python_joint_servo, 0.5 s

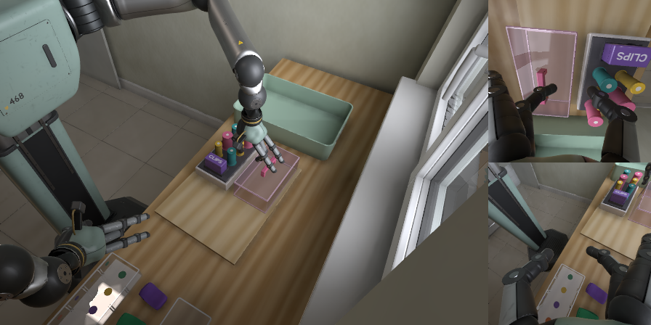R joints 80 58 -83 104 -73 43 112, 424 -158 253, -38 68 -63, 87 49 1, 52, tips 0 -35 145, 23 103 129, 0 34 146, -23 101 131. L joints 101 41 -116 87 -70 7 131, 587 290 153, 3 0 -100, -99 10 -3, 48, tips 0 37 145, 23 -101 131, 0 -28 147, -23 -102 130. Torso joints 756. Base. Camera 859 -334 923, -27 58 -77, 88 47 4
right.servo_j([1.400, 1.017, -1.450, 1.812, -1.267, 0.753, 1.947])
right.gripper.move(0.052)
right.move_thumb(0.000, -0.035, 0.145)
right.move_index(0.023, 0.103, 0.129)
right.move_middle(0.000, 0.034, 0.146)
right.move_ring(-0.023, 0.101, 0.131)
left.servo_j([1.756, 0.716, -2.025, 1.526, -1.220, 0.124, 2.278])
left.gripper.move(0.048)
left.move_thumb(0.000, 0.037, 0.145)
left.move_index(0.023, -0.101, 0.131)
left.move_middle(0.000, -0.028, 0.147)
left.move_ring(-0.023, -0.102, 0.130)
torso.move(0.756)
base.move(0.000, 0.000, 0.000)

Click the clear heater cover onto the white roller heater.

right.servo_j([1.402, 1.018, -1.449, 1.814, -1.267, 0.754, 1.949])
right.gripper.move(0.053)
right.move_thumb(0.000, -0.036, 0.145)
right.move_middle(0.000, 0.035, 0.146)
right.move_ring(-0.023, 0.103, 0.129)
left.servo_j([1.735, 0.630, -2.067, 1.263, -1.167, 0.209, 2.126])
left.gripper.move(0.035)
left.move_thumb(0.000, 0.027, 0.145)
left.move_index(0.023, -0.102, 0.129)
left.move_middle(0.000, -0.023, 0.146)
left.move_ring(-0.023, -0.102, 0.129)
torso.move(0.755)
